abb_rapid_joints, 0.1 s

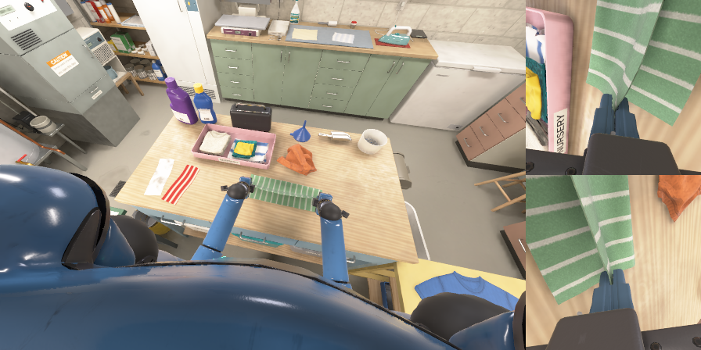R joints -7 -11 105 -6 -56 -80, 505 -183 54, 63 -1 -78, 78 -2 63, 2. L joints -7 -10 104 -5 -56 -82, 514 179 53, 63 0 -78, -78 1 -63, 5. Torso joints 840. Base. Camera 97 14 851, 52 11 -85, 21 -98 0
T_ROB_R: MoveAbsJ [-6.9,-10.8,105.4,-5.8,-56.2,-80.5], vmax, fine, tool0;
T_ROB_R: g_MoveTo 2.0;
T_ROB_L: MoveAbsJ [-7.1,-9.5,103.9,-5.3,-55.8,-82.1], vmax, fine, tool0;
T_ROB_L: g_MoveTo 5.3;
Set_torso [839.6];
Set_base [0.0,0.0,0.0];

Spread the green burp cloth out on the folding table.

T_ROB_R: MoveAbsJ [-7.6,-13.8,104.7,-7.4,-49.9,-78.7], vmax, fine, tool0;
T_ROB_R: g_MoveTo 0.3;
T_ROB_L: MoveAbsJ [-7.3,-12.5,103.3,-6.0,-49.5,-81.3], vmax, fine, tool0;
T_ROB_L: g_MoveTo 0.0;
Set_base [0.0,0.1,0.0];
